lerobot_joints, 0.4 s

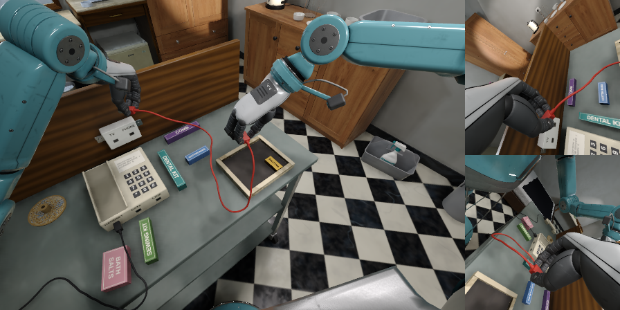R joints 104 53 -99 110 119 -51 -60, 441 -132 227, 24 10 -97, -22 97 5, 10, tips 16 34 124, 24 59 126, 7 59 125. L joints 67 17 -40 96 32 -98 20, 577 111 252, 8 14 -99, -93 36 -2, 11, tips 15 -33 124, 23 -60 125, 6 -59 125. Torso joints 351. Base. Camera 128 -20 553, 62 -16 -77, -26 -97 0
{"right_j1.pos": 104.5, "right_j2.pos": 53.3, "right_j3.pos": -98.8, "right_j4.pos": 110.4, "right_j5.pos": 118.7, "right_j6.pos": -51.0, "right_j7.pos": -60.2, "right_grip.pos": 11, "right_thumb_x.pos": 16.4, "right_thumb_y.pos": 33.6, "right_thumb_z.pos": 124.3, "right_index_x.pos": 23.6, "right_index_y.pos": 59.4, "right_index_z.pos": 125.7, "right_middle_x.pos": 6.9, "right_middle_y.pos": 58.6, "right_middle_z.pos": 125.5, "left_j1.pos": 67.0, "left_j2.pos": 16.6, "left_j3.pos": -40.0, "left_j4.pos": 95.8, "left_j5.pos": 32.5, "left_j6.pos": -98.4, "left_j7.pos": 20.1, "left_grip.pos": 12, "left_thumb_x.pos": 15.1, "left_thumb_y.pos": -33.2, "left_thumb_z.pos": 123.9, "left_index_x.pos": 22.9, "left_index_y.pos": -59.7, "left_index_z.pos": 124.9, "left_middle_x.pos": 6.1, "left_middle_y.pos": -58.9, "left_middle_z.pos": 125.1, "t1.pos": 351.1, "forward.pos": 0.0, "left.pos": 0.0, "turn_left.pos": 0.0}

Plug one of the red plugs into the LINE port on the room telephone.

{"right_j1.pos": 97.2, "right_j2.pos": 39.9, "right_j3.pos": -103.3, "right_j4.pos": 107.1, "right_j5.pos": 114.3, "right_j6.pos": -46.9, "right_j7.pos": -64.4, "right_grip.pos": 0, "right_thumb_x.pos": 18.7, "right_thumb_y.pos": 54.1, "right_thumb_z.pos": 117.1, "right_index_x.pos": 21.8, "right_index_y.pos": 48.5, "right_index_z.pos": 121.6, "right_middle_x.pos": 6.0, "right_middle_y.pos": 49.0, "right_middle_z.pos": 120.9, "left_j1.pos": 61.8, "left_j2.pos": 18.6, "left_j3.pos": -41.3, "left_j4.pos": 93.2, "left_j5.pos": 31.6, "left_j6.pos": -91.2, "left_j7.pos": 17.0, "left_grip.pos": 0, "left_thumb_x.pos": 16.1, "left_thumb_y.pos": -46.1, "left_thumb_z.pos": 119.9, "left_index_x.pos": 22.0, "left_index_y.pos": -52.7, "left_index_z.pos": 122.2, "left_middle_x.pos": 5.7, "left_middle_y.pos": -52.7, "left_middle_z.pos": 122.2, "t1.pos": 352.6, "forward.pos": 0.0, "left.pos": 0.0, "turn_left.pos": 0.0}
